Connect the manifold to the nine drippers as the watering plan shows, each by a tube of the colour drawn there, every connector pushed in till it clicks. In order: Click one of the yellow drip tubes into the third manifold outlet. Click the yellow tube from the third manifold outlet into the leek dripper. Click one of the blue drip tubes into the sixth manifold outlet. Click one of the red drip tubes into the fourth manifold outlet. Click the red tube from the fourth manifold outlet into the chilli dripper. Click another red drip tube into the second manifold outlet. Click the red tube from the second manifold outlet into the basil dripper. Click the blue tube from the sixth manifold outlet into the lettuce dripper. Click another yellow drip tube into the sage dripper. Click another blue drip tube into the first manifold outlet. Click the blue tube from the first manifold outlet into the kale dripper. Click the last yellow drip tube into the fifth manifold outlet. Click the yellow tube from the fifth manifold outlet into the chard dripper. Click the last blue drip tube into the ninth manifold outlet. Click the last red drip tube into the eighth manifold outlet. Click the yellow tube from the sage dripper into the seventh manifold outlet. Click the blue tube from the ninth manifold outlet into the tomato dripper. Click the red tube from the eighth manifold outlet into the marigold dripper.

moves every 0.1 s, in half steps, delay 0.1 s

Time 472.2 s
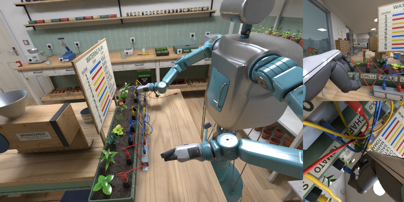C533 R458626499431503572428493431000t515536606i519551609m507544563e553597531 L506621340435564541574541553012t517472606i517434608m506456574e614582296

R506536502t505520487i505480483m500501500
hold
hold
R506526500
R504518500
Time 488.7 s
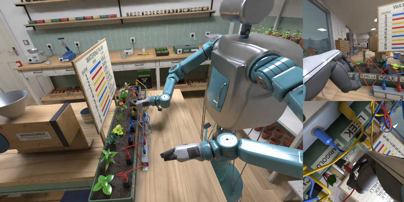C533 R460625450431505572427499431000t518535605i519553607m506543572e538600495 L506621340435565541574541553012t517472606i517434608m506456574e614582296

Rt502515492i503484490m500500497
Rt502515492m500500497
Rt502516491i503484489m500500497
R500504500t503517490i504483488m500500497
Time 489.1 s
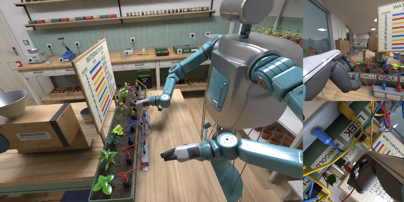C533 R460625450431505572427499431000t517536606i519552608m506544569e538600495 L506621340435565541574541553012t517472606i517434608m506456574e614582296

Rt503519489i504482487m500500497
R500510500t503520488i504481486m500500497
R500516502i505481485m500501498
R502520502t503521487m500501498
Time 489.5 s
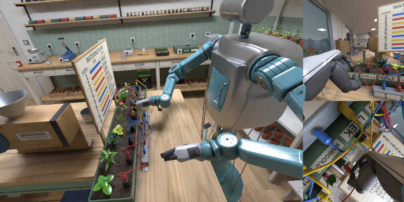C533 R460625450431505572427499431000t517536606i519552609m507544565e538600495 L506621340435565541574541553012t517472606i517434608m506456574e614582296

R504526502
R504530502
R504532502i505479483
R504532504
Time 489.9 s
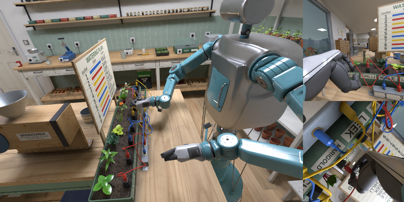C533 R459626450431504572427498431000t515537606i519552609m507545563e539600494 L506621340435564541574541553012t517472606i517434608m506456574e614582296

R504526504
hold
R504524504
R502518502
R502510502
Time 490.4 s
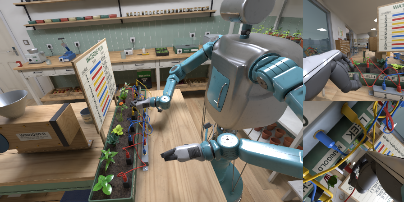C533 R459627450431505572428498431000t515537606i519552609m507545563e539601494 L506621340435564541574541553012t517472606i517434608m506456574e614582296

R500502500
R500496498
R500494498
Rt504519487i505481484m500501500
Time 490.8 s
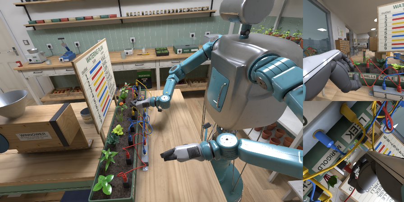C533 R459627450431506572427500431000t517537607i519552609m507545563e539600494 L505621340435565541574541553012t517472606i517434608m506456574e614582296

Rt503516491i504484488m500501499
Rt502511494i503488491
Rt502510494i503489492
hold
R500496500
R500494498
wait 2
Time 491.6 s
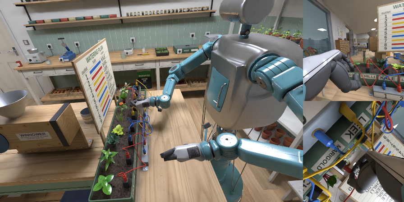C533 R459626450431505572427500431000t518536607i519551609m507546562e539600494 L505621340435565541574541553012t517472606i517434608m506456574e614582296

Rt501512494i503488492m500500501
Rt501514492i503487490
Rt501513493i503488491m500499501
Rt500508496i501496495m500499504
Rt499500498i499506498m500499508
Rt499497500i499510499
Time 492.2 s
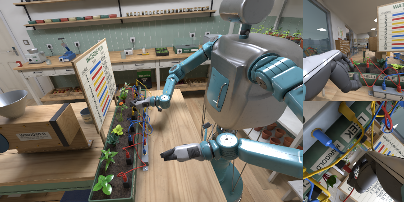C533 R459626450431505572427500431000t519536607i519552608m507544565e539600494 L505621340435565541574541553012t517472606i517434608m506456574e614582296

Rt499496500i499510500
Ri499505501m500500502
Rm500500502
Rm500500502
R508496498t499495500i499504500m500500502
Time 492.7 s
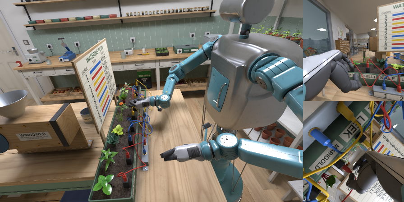C533 R459626449431505572428499431005t518532606i518562608m507544571e538600494 L505621340435565541574541553012t517472606i517434608m506456574e614582296

R522484495
R540468495496500494500m500500502
R558454502489500484500t500499500e499486538
R565450516477502469500e498482552
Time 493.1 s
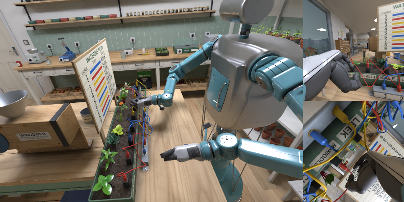C533 R464622449431507572428500431012t517528606i517565608m507544574e539600496 L505621340435565541574541553012t517472606i517434608m506456574e614582296

R563450534466504457500
R556456548456508448500
R550462558450512448500
R544470566446516454500
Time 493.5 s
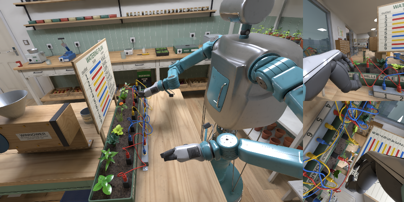C533 R477613455440543567427505432012t517528606i517566608m507544574e539596508 L505621340435565541574541553012t517472606i517434608m506456574e614582296

R539478573443520460500
R535484581441524466500
R533490585437526476500e565498590
R531496591434528488500
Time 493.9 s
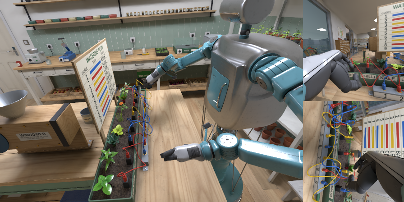C533 R487610469466582547419501441012t517528606i517566608m507544574e547596523 L505621340435565541574541553012t517472606i517434608m506456574e614582296

R531502595434528500500
R529506587442524508500
R524508569455516514500e623458586
R516510555463510517500
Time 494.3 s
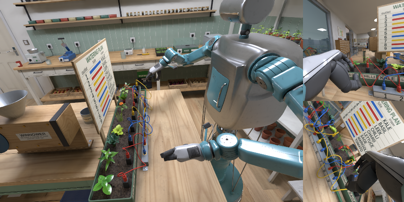C533 R494610487474596509410479462012t517528606i517566608m507544574e571594546 L506621340435565541574541553012t517472606i517434608m506456574e614582296

R514512551467508519500
R514516547469506519500
R515520541471502519500e582488513
R513522538473502517500e580526493
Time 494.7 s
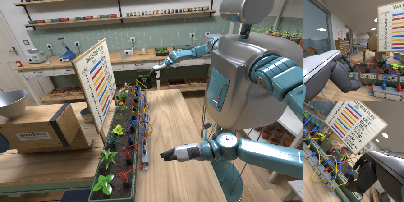C533 R497612497461591487412459475012t517528606i517566608m507544574e592583557 L506621340435565541574541553012t517472606i517434608m506456574e614582296

R513526540477504517500
R511530534479502517500
R507532524483500515500
R504520512490500510500
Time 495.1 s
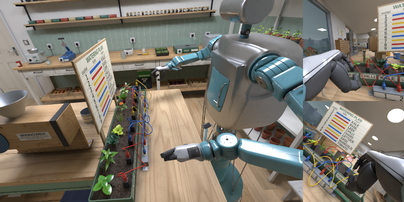C533 R499617504450582472418445485012t517528606i517566608m507544574e607588555 L506621340435565541574541553012t517472606i517434608m506456574e614582296

hold
R500502500
hold
hold
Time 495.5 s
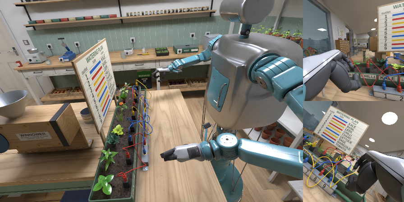C533 R500620506446578468421440487012t517528606i517566608m507544574e610590554 L506621340435565541574541553012t517472606i517434608m506456574e614582296

hold
hold
hold
hold
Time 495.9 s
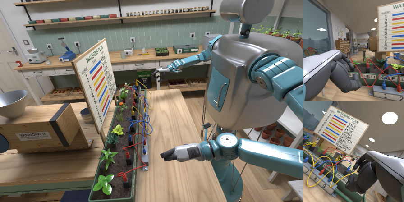C533 R500620506447578468421441487012t517528606i517566608m507544574e610590554 L506621340435565541574541553012t517472606i517434608m506456574e614582296

hold
hold
hold
hold
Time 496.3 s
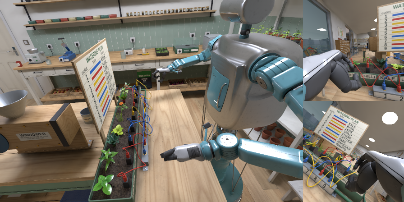C533 R500620506447578468421441487012t517528606i517566608m507544574e610590554 L506621340435565541574541553012t517472606i517434608m506456574e614582296

done
